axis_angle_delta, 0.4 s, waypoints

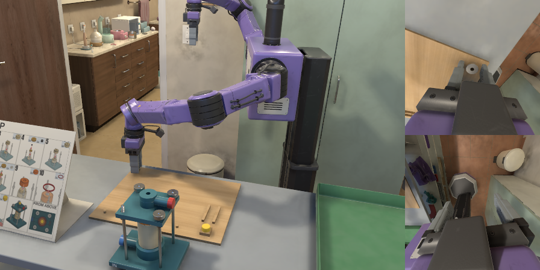R 360 -225 399, 0 0 -100, 0 -100 0, 94. L 522 259 29, 0 0 -100, 0 -100 0, 38. Base. Camera 234 1396 676, 4 -91 -41, -100 -6 3

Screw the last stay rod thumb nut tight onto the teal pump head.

right position: 0.0 0.0 0.0
left position: 0.0 0.0 -0.6; rotation: -0.21 -0.97 -0.09 0.3
base: 0.0 0.0 0.0
